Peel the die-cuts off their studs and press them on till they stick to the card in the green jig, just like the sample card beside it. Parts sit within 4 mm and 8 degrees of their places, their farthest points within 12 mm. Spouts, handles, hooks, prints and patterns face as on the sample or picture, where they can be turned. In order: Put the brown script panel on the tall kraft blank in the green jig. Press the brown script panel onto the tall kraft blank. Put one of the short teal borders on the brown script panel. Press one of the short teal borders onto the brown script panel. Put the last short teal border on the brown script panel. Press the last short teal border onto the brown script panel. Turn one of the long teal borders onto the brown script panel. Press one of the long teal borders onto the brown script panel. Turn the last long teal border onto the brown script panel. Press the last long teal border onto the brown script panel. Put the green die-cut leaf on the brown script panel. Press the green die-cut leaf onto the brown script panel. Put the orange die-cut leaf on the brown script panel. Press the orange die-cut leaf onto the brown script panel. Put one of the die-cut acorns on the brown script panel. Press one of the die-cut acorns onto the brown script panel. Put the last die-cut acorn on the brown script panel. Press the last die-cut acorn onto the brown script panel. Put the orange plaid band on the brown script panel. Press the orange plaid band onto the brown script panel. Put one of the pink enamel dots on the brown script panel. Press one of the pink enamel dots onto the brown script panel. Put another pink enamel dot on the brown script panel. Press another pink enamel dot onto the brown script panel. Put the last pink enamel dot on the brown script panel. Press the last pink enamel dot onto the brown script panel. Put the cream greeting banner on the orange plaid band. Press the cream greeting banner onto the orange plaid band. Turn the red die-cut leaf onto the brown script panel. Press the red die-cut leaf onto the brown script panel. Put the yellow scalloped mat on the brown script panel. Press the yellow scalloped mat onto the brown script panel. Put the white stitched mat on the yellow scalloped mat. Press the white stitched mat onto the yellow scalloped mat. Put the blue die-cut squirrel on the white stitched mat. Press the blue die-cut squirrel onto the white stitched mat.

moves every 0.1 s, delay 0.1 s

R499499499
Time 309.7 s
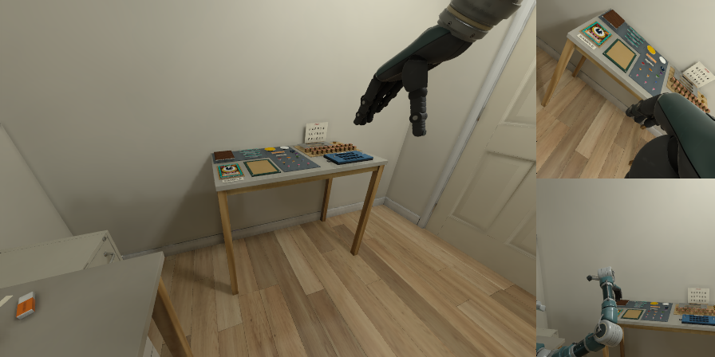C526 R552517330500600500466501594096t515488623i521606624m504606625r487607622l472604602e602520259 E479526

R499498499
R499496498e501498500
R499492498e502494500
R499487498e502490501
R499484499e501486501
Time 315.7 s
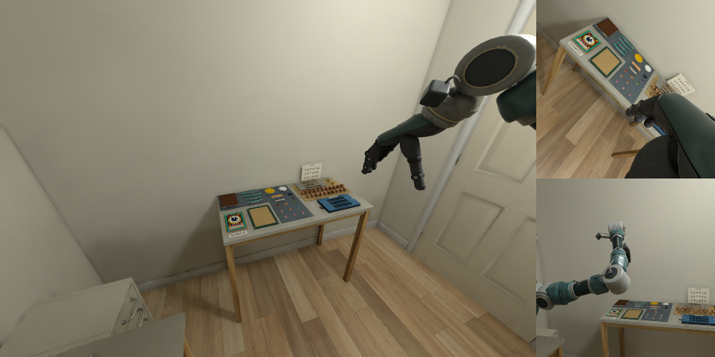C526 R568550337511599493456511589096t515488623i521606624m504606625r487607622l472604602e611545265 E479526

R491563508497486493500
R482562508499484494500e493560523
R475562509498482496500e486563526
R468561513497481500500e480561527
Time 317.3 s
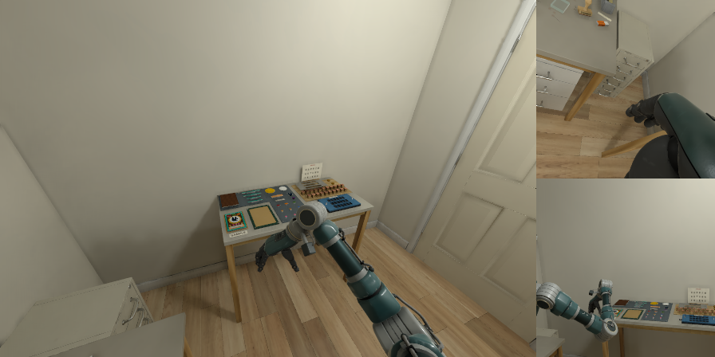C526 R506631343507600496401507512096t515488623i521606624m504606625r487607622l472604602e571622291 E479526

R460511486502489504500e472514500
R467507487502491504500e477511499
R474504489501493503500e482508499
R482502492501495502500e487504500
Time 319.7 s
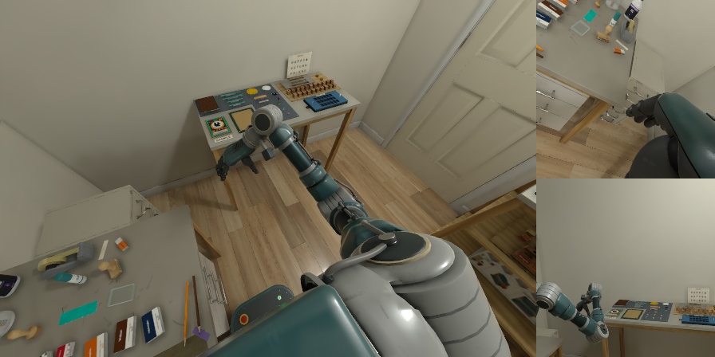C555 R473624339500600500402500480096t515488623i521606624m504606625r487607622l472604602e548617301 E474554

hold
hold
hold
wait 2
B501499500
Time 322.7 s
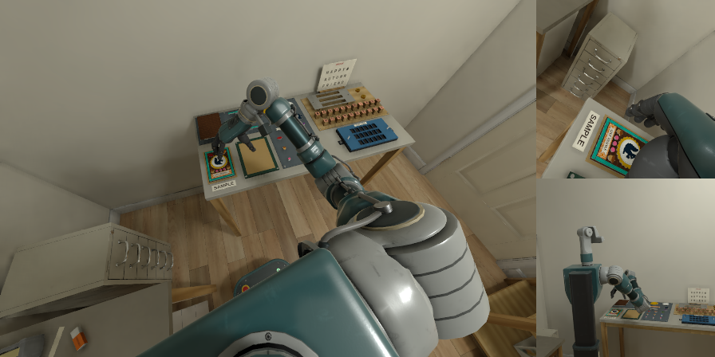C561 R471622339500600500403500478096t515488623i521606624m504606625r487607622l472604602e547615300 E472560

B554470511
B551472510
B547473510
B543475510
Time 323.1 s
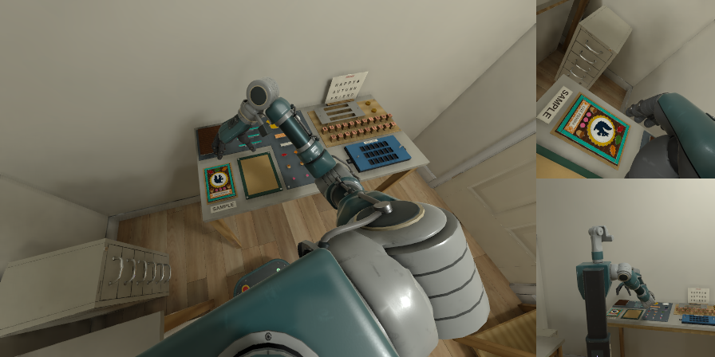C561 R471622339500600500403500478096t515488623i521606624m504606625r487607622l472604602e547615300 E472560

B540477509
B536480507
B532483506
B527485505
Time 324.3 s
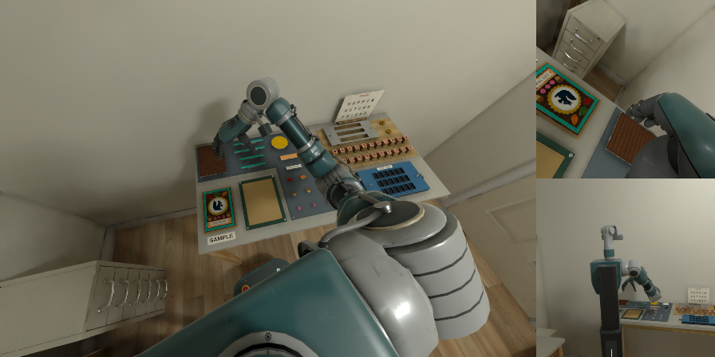C561 R471622339500600500403500478096t515488623i521606624m504606625r487607622l472604602e547615303 E472560

hold
Ri500501500
Rt500495498i500507497m500503498r500501499
Rt499487494i500515492m500511494r500507496l500503498
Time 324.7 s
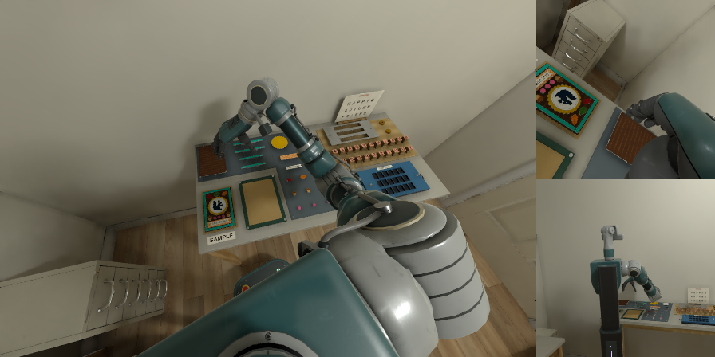C561 R471622340500600500403500478096t515488623i521606624m504606625r487607622l472604602e547615303 E472560

Rt498481488i500520487m500517489r500512493l499509493
Rt499481487i500519486m500517488r500519487l498517486
Rt500488489i500512489m500511491r500514490l498518483
Rt502494494i500506493m500508493l498513487
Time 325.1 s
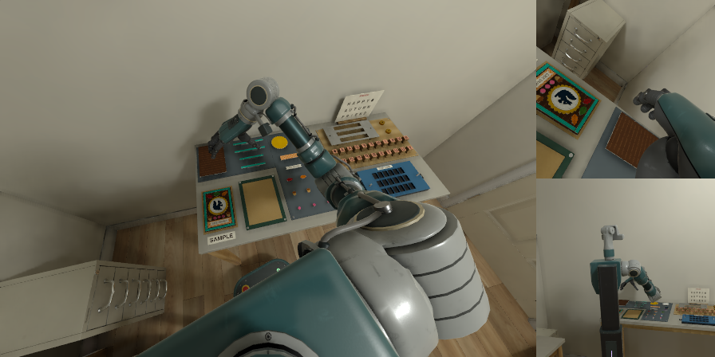C561 R471622340500600500403500478096t514467611i521626611m504624614r487622612l471615594e547615304 E472560

Rt501498497m500505496r500506495
Rl499503496
R497503500t500504504i500494505m500495505r500494505l502495506
R490510504t500510508i500488510m500488510r500487510l502489511
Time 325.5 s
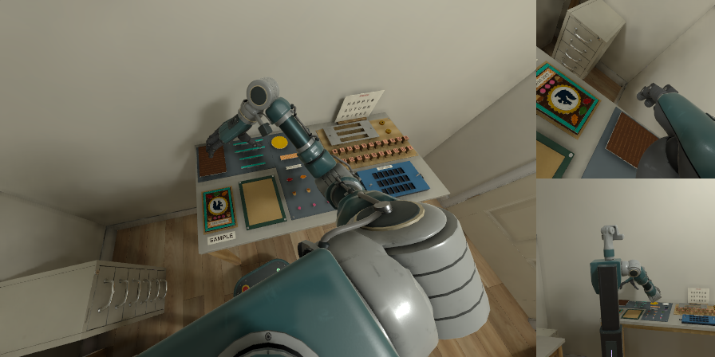C561 R471622340500600500403500478096t515464607i521630607m504630609r487630606l470624584e547615304 E472560

R480519510t500512509m500487509r500487510l502489510
R472528515t500510507i500492506m500494504r500494504l501495505
R467534518500500501500t500507504i500495503m500495503r500497502l500499500
R465536519t500502502i500499500m500501500
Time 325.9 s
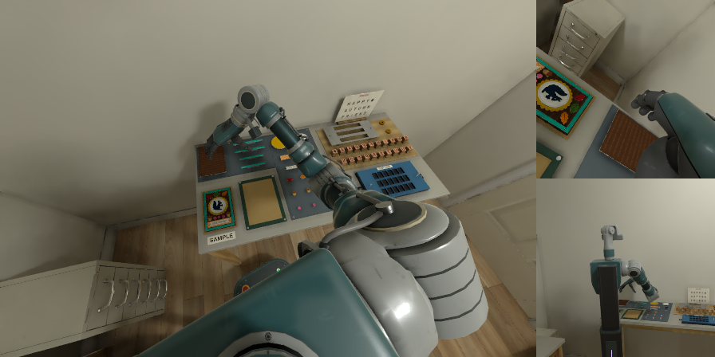C561 R463631345500600500403500478096t515476617i521617617m504618618r487617616l473611598e542615304 E472560

R465536520t500496497i500498501m500498501
R465535520501501501500t500495497i500498501m500498501
R465535519t500501500i500498502
R466534518i500501499m500501500
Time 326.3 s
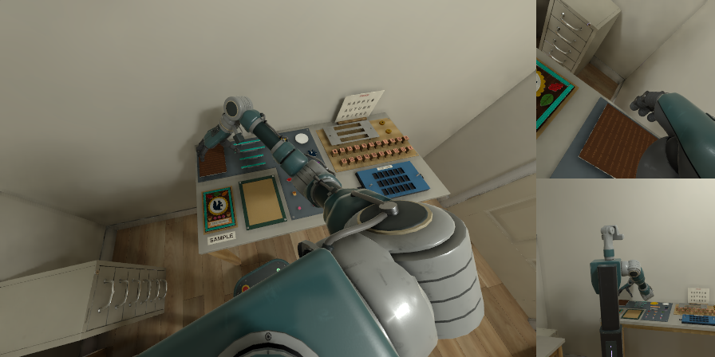C561 R449645353499600499402499478096t515474615i521615618m504616619r487616617l473609599e530614306 E472560

R469531517500500501500t500506502i500499500m500499500
R474526515t500501501i500500501m500500501
R481520511501500501500t500501500i500501500m500499500
R488515505t500504502i500498501m500498501
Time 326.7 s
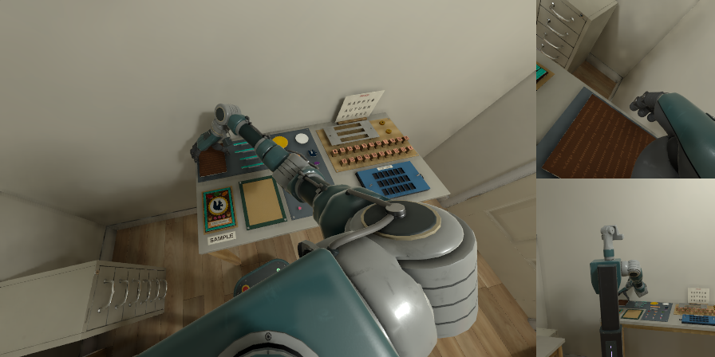C561 R438657360498600498402498478096t515479618i521615619m504615620r487616617l473609599e516610308 E472560

R494510501t501500500i500499500m500499500
Rt500499500
Rm500501500
R500499499
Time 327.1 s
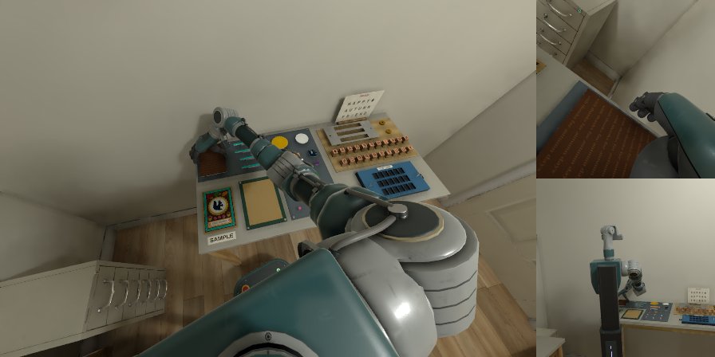C561 R435661362498600499402498479096t515480618i521614619m504614620r487616617l473609599e512608309 E472560

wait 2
R500502500500501501500
R500506501
R500508501499501501500
R500506500
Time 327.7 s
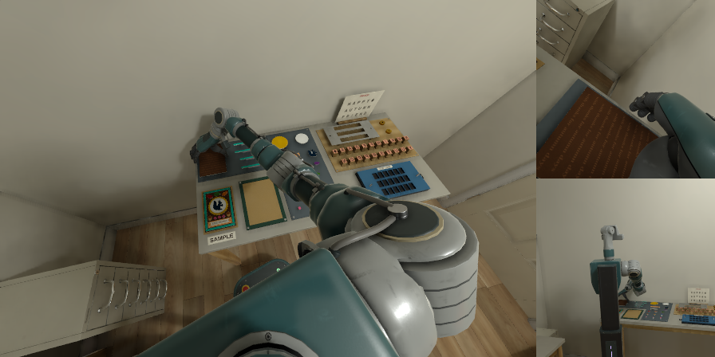C561 R435662362497600499402497479096t515479618i521614619m504615620r487616617l473609599e512608309 E472560

R500503498
R500501498
hold
hold
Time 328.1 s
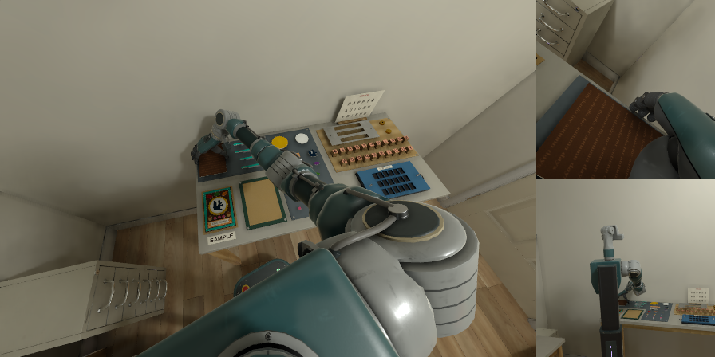C561 R435664363496600498402496480096t515479618i521614619m504615620r487616617l473609599e511608309 E472560

hold
Ri501498501m500496501r500496502
Ri501496502r499496502
Ri501496502m500496501r499496502
Ri500496502m500496501r499496501
Ri500496502m500496501r500496501
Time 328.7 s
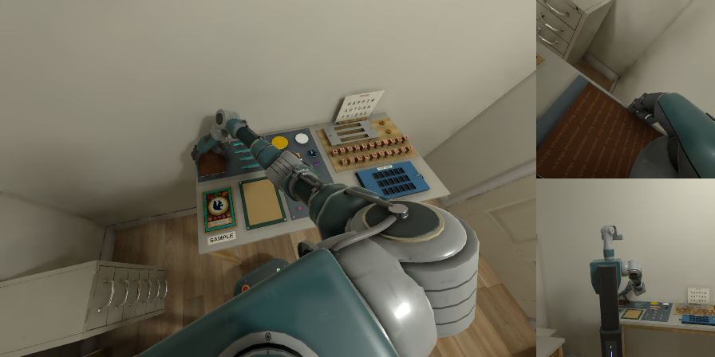C561 R435664363496600499402496480096t515479618i522610621m504610622r487611619l473609599e511608309 E472560

Ri500496502m500496501r500496501
Ri500496502m500496501r500496501
Ri500496501m500496501r500496501
Rr500496501
Rr500496501
Rr500496501
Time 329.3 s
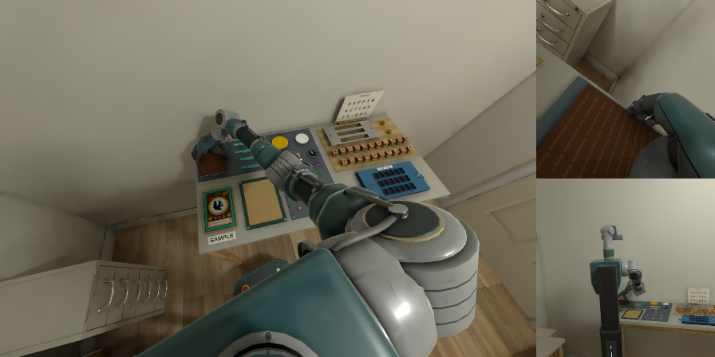C561 R435664363496600499402496480096t515479618i522607623m504607623r487606620l473610599e511608309 E472560

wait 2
R501498499501500500500
R501496499
R501492499m499498500
R500490498
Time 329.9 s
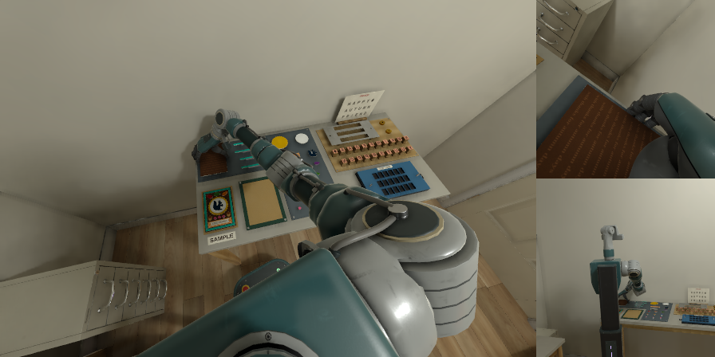C561 R435663363496600499402496480096t515478618i522605623m504605623r487605620l473610598e511608309 E472560

hold
R500497498
hold
hold
R509497490
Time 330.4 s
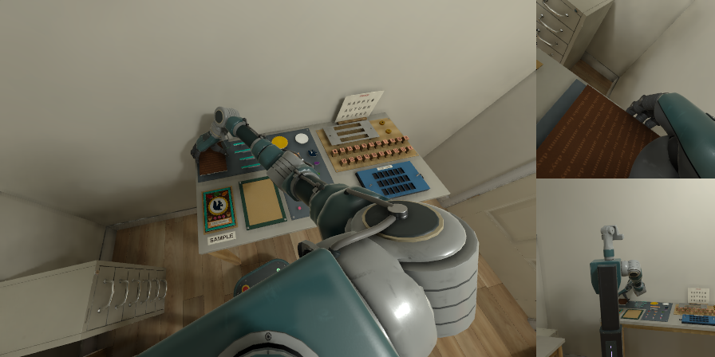C561 R435661363496600499402496480096t515478618i522605623m503605623r487604620l473610598e512608309 E472560

R520495481
R532495471
R537497466
R540499463
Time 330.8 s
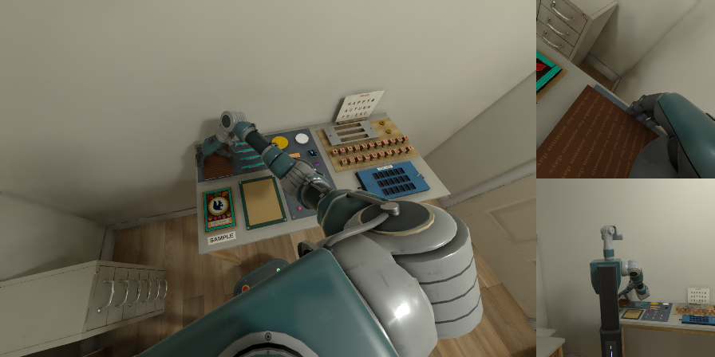C561 R444659355496600500402496480096t515478618i522605623m503605623r487604620l473610598e522614305 E472560

R540500463
R540500463
R540500463499499499500
R541499463e542509472
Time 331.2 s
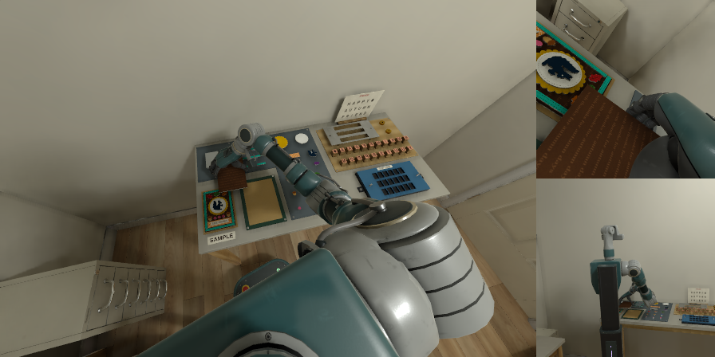C561 R460659340496600500402496480096t515478618i522605623m503605623r487604620l472610598e541623294 E472560

R540500462
R540500462500499500500
R539500464
R537501467
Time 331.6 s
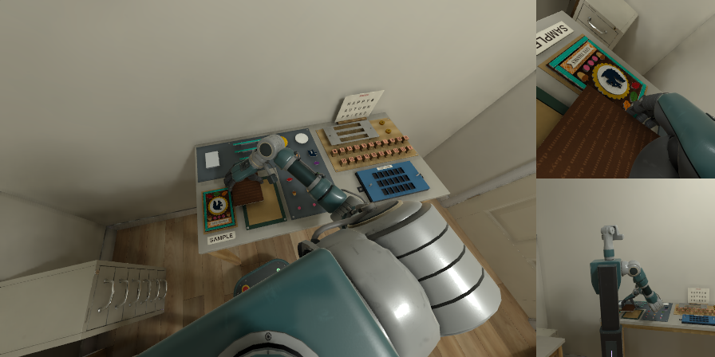C561 R476659325496600500402496478096t515478618i522605623m503605623r487604620l472611598e558625282 E472560

R532503470
R524505477
R516507484
R508508491e506499489
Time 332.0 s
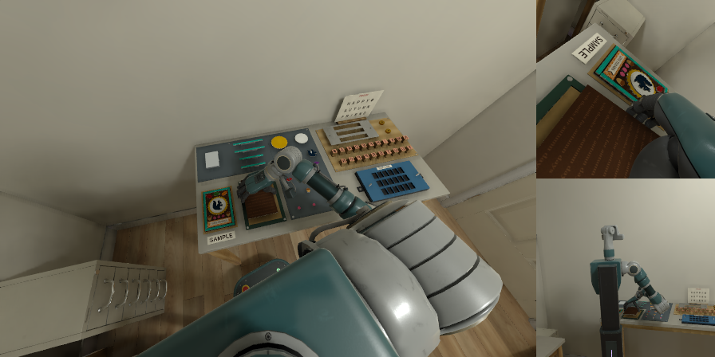C561 R488661315496600500402496478096t515478618i522605623m503605623r487604620l472611598e572623272 E472560

R503507496
R500505499
hold
R499500499
